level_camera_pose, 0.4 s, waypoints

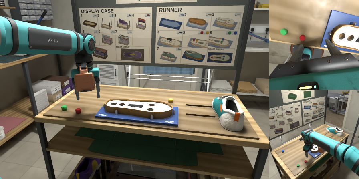R -206 330 760, 1 100 0, 98 -1 21, 76. Camera 423, 0 37 93, 100 1 0
R448582440501600500598499521076

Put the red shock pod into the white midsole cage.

R435589440500600500596500529076
